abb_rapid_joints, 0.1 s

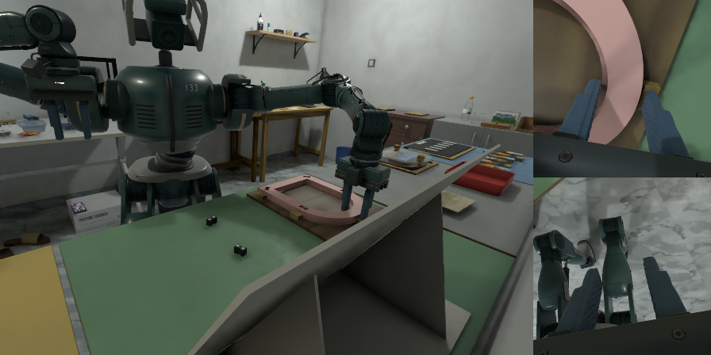R joints 131 62 -94 136 -53 98 -104, 260 -210 184, 0 0 -100, 0 -100 0, 41. L joints 114 59 -122 86 103 -80 133, 493 394 34, 0 0 -100, 93 36 0, 41. Torso joints 256. Base. Camera 964 -37 337, -86 36 -36, 36 93 6
T_ROB_R: MoveAbsJ [131.1,62.0,-94.0,136.0,-53.1,98.2,-104.0], vmax, fine, tool0;
T_ROB_R: g_MoveTo 41.0;
T_ROB_L: MoveAbsJ [113.8,59.4,-122.1,86.2,102.6,-79.9,133.2], vmax, fine, tool0;
T_ROB_L: g_MoveTo 40.9;
Set_torso [256.3];
Set_base [0.0,0.0,0.0];

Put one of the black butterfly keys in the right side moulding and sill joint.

T_ROB_L: MoveAbsJ [114.4,59.4,-121.8,86.1,102.8,-80.8,133.2], vmax, fine, tool0;
